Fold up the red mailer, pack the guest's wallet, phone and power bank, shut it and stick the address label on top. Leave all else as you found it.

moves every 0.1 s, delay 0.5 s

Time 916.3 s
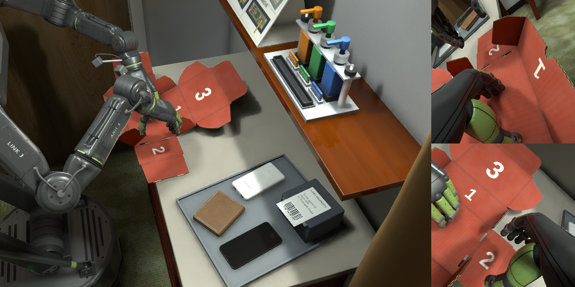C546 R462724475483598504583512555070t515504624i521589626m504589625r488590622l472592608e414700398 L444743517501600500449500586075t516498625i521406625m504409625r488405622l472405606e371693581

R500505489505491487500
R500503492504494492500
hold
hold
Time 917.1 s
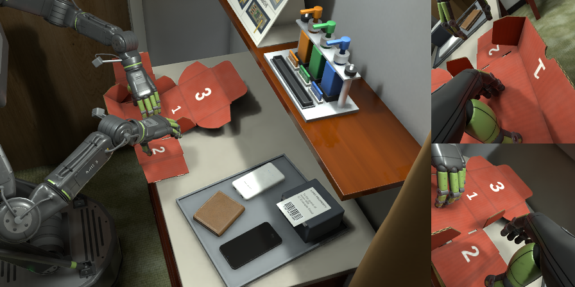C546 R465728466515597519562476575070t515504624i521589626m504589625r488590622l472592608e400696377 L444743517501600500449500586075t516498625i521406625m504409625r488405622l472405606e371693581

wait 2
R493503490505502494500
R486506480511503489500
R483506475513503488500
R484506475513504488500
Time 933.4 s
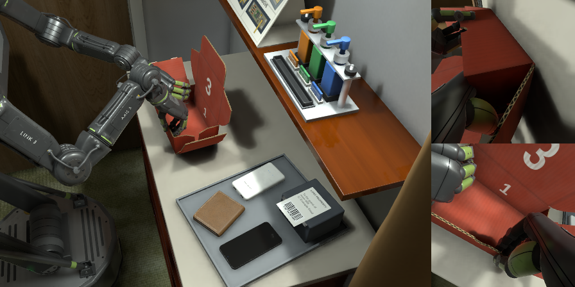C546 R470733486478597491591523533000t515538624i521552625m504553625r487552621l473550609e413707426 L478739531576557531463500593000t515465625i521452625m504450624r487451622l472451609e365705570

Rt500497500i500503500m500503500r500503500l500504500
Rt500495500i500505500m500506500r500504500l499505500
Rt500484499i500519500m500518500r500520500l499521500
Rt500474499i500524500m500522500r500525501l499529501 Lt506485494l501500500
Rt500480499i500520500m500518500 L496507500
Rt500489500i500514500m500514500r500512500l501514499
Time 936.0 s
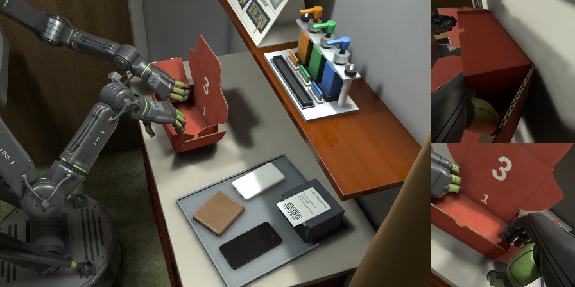C546 R468723474504599511590492543056t515511624i521582625m504582625r487582621l472585609e401709399 L477739530576558531463500593000t515464624i521451625m504450624r487451621l472451609e365705570

R495500477510495486500
R497502476510495486500
R503507472510496488500
R511514468508497491500
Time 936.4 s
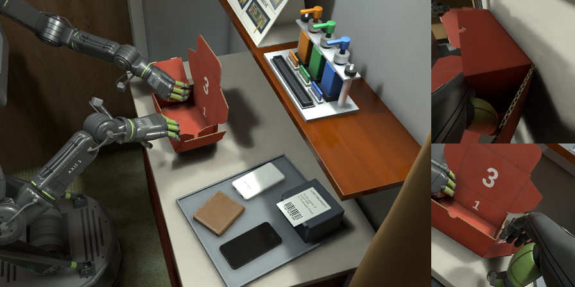C546 R466722464522594527582467546056t515511624i521582625m504582625r487582621l472585609e386706382 L477739530576558531463500593000t515464624i521451625m504450624r487451621l472451609e365705570

R521520471505498495500
R529521479
R536515499500500499500
R536508518
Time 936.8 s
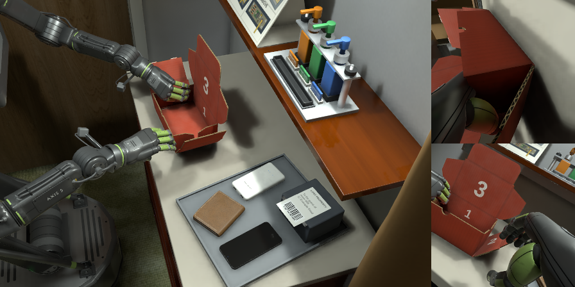C546 R465723454538580545568442545056t515511624i521582625m504582625r487582621l472585609e375696369 L477739530576558531463500593000t516464625i521451625m504450624r487451621l472451609e365705570

R522503518
R506500508
hold
hold
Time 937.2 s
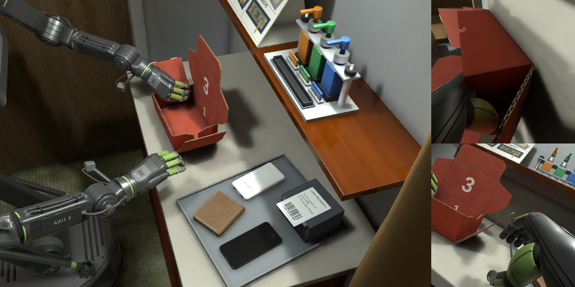C546 R474731441543573553562433541056t515511624i521582625m504582625r487582621l472585609e385684361 L477739530576558531463500593000t516464625i521451625m504450624r487451621l472451609e365705570

hold
hold
hold
R499498502
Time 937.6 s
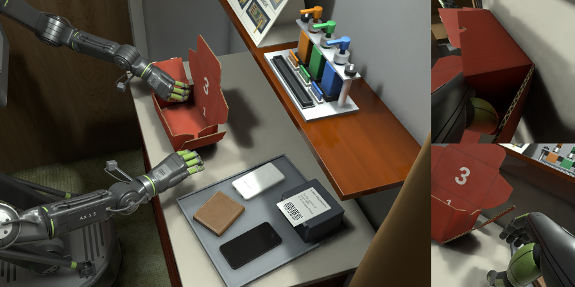C546 R484733446544573553562433542056t515511624i521582625m504582625r487582621l472585609e394688367 L477739530576558531463500593000t516464625i521451625m504450624r487451621l472451609e365705570

hold
hold
hold
R504492513500498492500
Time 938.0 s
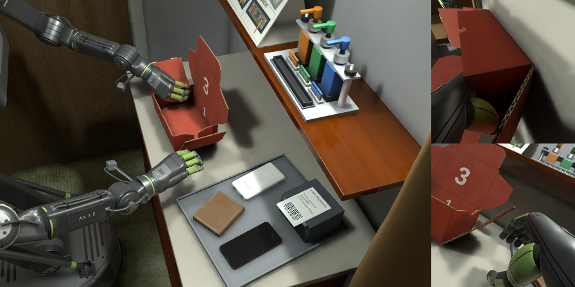C546 R484733446544573553561433542056t515511624i521582625m504582625r487582621l472585609e394688367 L477739530576558531463500593000t516464625i521451625m504450624r487451621l472451609e365705570

R510485526501495485500
R512482531501494483500
R512482531501493483500
R511484532500490485500
R510488533499487488500
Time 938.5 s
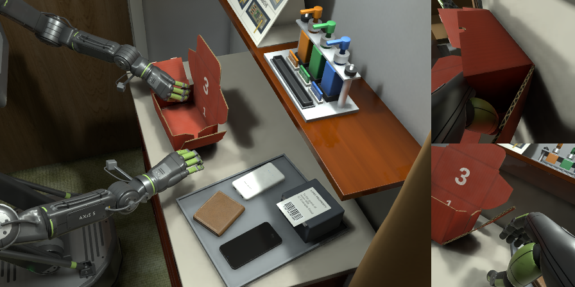C546 R484733447544573553561433542056t515511624i521582625m504582625r487582621l472585609e394688367 L477739530576558531463500593000t516464625i521451625m504450624r487451621l472451609e365705570

R507492530498485492500
R504495526497483496500
R501497521496482497500
R500499516495482498500
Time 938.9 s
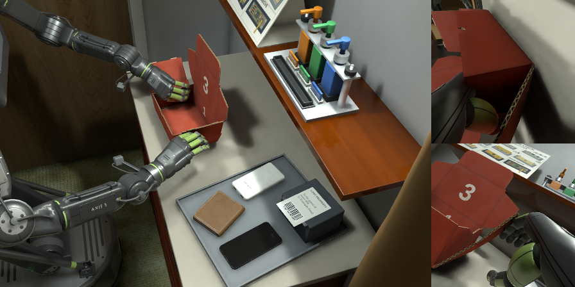C546 R490726459555560558540420545056t515511624i521582625m504582625r487582621l472585609e399693375 L477739530576558531463500593000t516464625i521451625m504450624r487451621l472451609e365705570

R499501513493483499500
R499503513491483498500i501501501
R499504513490483498500i501502501
R500504512489484498500i502502501
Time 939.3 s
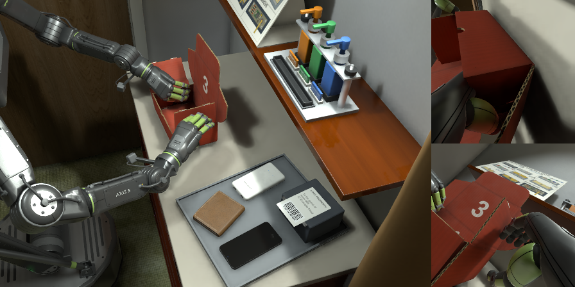C546 R493723471551555567521417552056t515511624i521582625m504582625r487582621l472585609e414689382 L477739530576558531463500593000t516464625i521451625m504450624r488452621l472451609e365705570

R500505511488486497500
R499505510488487497500
R499506508487487497500
R500507508486488496500
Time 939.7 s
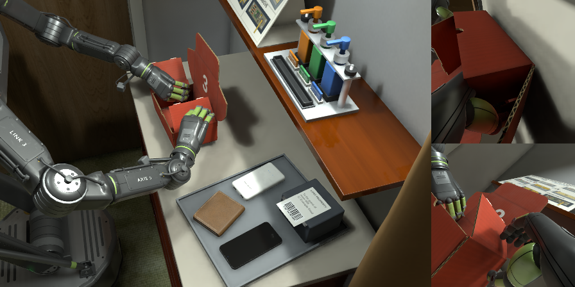C546 R493723477534559573503422562056t515511624i520581625m504582625r487582621l472585609e425682388 L477739530576558531463500593000t516464625i521451625m504450624r488452621l472451609e365705570

R500508508485490495500i500499499
R499509507484492495500i500497499m500498500r500499500l500499500
R498508506487496494500t500507500i500499500r500496500l500496500
R497507505490500492500t501509500
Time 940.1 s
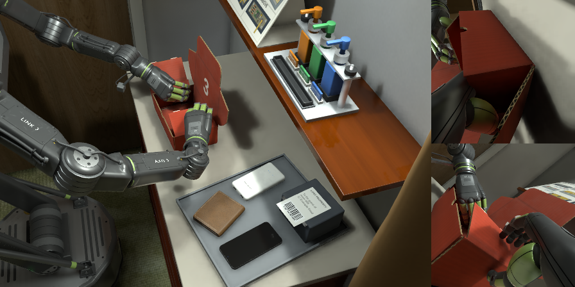C546 R493726481520570568485433573057t515511624i521583626m504582625r487582621l472585609e434676398 L477739530576558531463500593000t516464625i521451625m504450624r487451622l472450609e365705570

R496507504492501491500t501510500i500500501m500498500r500496500l500496500
R496507505493501491500i500498500
R496508505493502492500
R497509503494501492500
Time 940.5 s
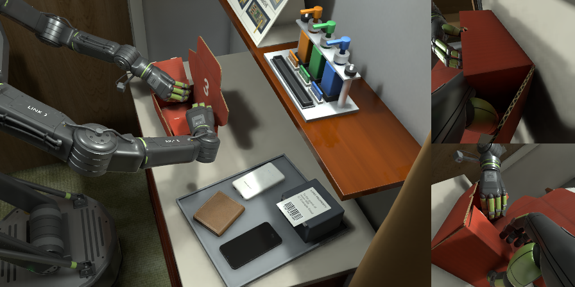C546 R493730484514584553467454582056t515511624i521582625m504582625r487582621l472584609e439670406 L477739530576558531463499593000t516464625i521451625m504450624r487451622l472450609e365705570

R497509502494501492500
R498509501494501491500t502509499i500497500m500497500r500497500l500497500
R498507500496501492500t502510499i500495500m500496500
R499506499497501492500t502510499i500494500m500496500r500497500l500497500
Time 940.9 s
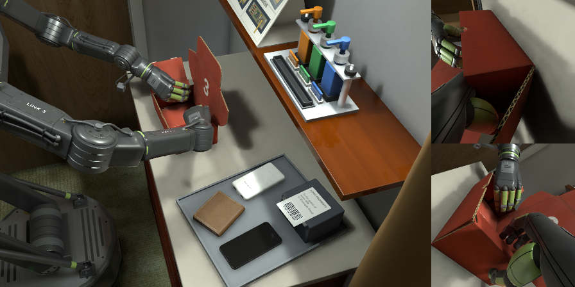C546 R493733484524587542463468587051t514515624i521581626m504580625r487578621l473580609e440666403 L477739530576558531463499593000t516464625i521451625m504450624r487451622l472450609e365705570

R499506499497501492500t502511498i500494499m500496499r500497500l500497500
R500505499497500493500t502511498i500493499m500496499r500496500l500497500
R500504500498500493500t502511498i500493499m500496499l500497500
R500502500499500493500t503511499m500496500r500497500
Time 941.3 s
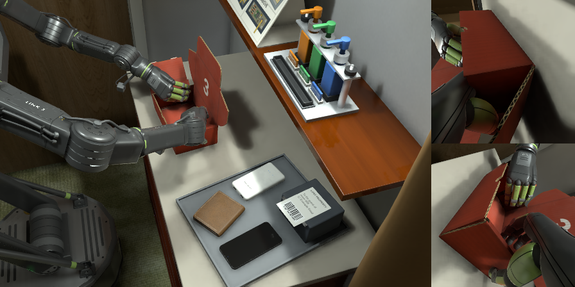C546 R493736484538587532462484591047t514518624i521579625m504579625r487577621l473579609e440663402 L477739530576558531463499593000t516464625i521451625m504450624r487451622l472450609e365705570

R500502500500501493500t503511498i499494499m500496500l500497500
R500501500500501493500t503512498i499493499r500498500
R500501501500500493500t502512497i499491498m500496499r500497500l500497500
R501501501500500493500t502513497l500497500
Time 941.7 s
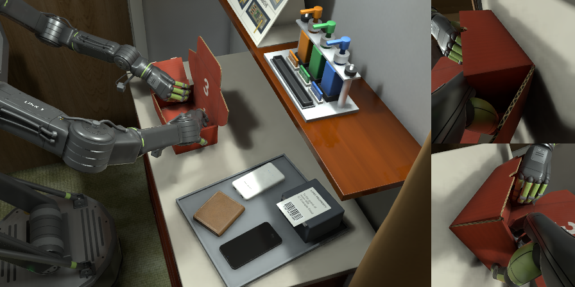C546 R494738482547584527461493592034t514525623i521574625m504573624r487573621l473575609e440662400 L477739530576558531463499593000t516464625i521451625m504450624r487451622l472450609e365705570

R500500501t502513496i500491498m500496499r500497500l500497500
R500499501t502515496i500490498m500496500
Rt502516496i500488498r500498500l500498500 Lm500501500l499500500
Rt502517495m500496499
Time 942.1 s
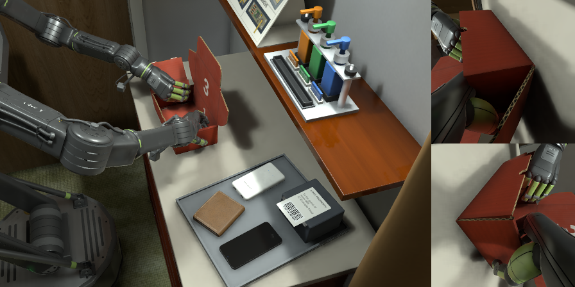C546 R495739481556579525461498592025t515530623i521570624m504569624r487570621l473571609e439662398 L477739530576558531463499593000t516464625i521451625m504450624r487451622l472450609e365705570

Rt502519494i500486497m500494498r500498500l500498500
Rt502520493i499485496m500493498r500498500l500498500
Rt502522492i499484496 Lt506484495l501501500
R500498501
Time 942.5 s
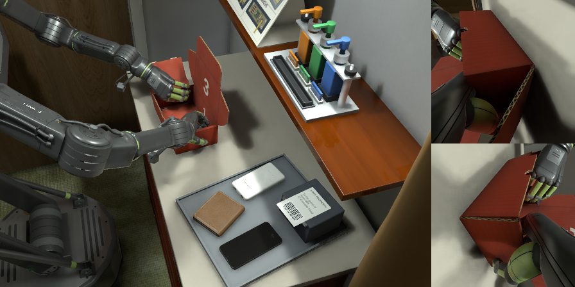C546 R495739481561575525461501592021t515532623i521569625m504566624r487566621l473568609e439662397 L477739530576558531463499593000t516464625i521451625m504450624r487451622l472450609e365705570

R501497501t503524491i500483496m500493498r500499500l500499500
R501497501t503526490i500482495m500492497r500498500
R500496501t502522492i500484495l500498500
Rt502523491i499483495
Rt503526489i499482494m500491496
Rt502520493i499486496m500493497
Rt502519493 Ll499500500
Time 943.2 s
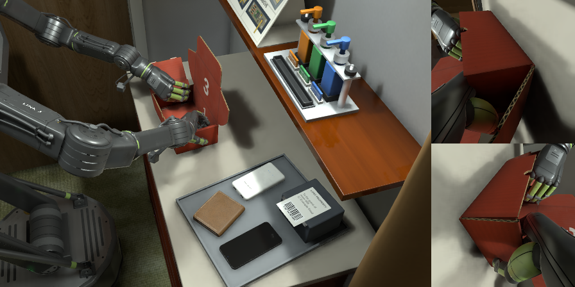C546 R495739481561575525461500592020t515532623i521568625m504565625r487563621l473565610e439662397 L477739530576558531463499593000t516464625i521451625m504450624r487451622l472451609e365705570

hold
R500497501
Ll501501500
R499497501
R499497501t502523491i499484495m501492497
Rt502521492i499485496
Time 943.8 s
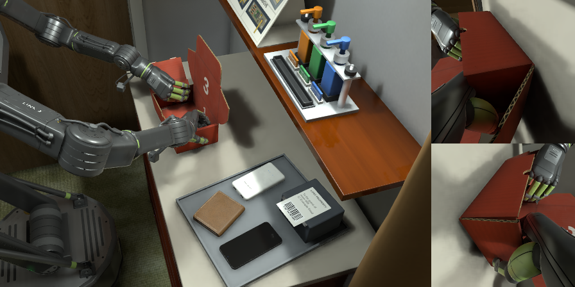C546 R496738481561575525461500592019t515532623i521568625m504565624r487562621l473563609e439662397 L477739530576558531463500593000t516464625i521451625m504450624r487451622l472451609e365705570

hold
Rt503524490i500484495m500491496r501497499
Rt503527489i500482494m500490496r501496499
Rt503526489i500485495
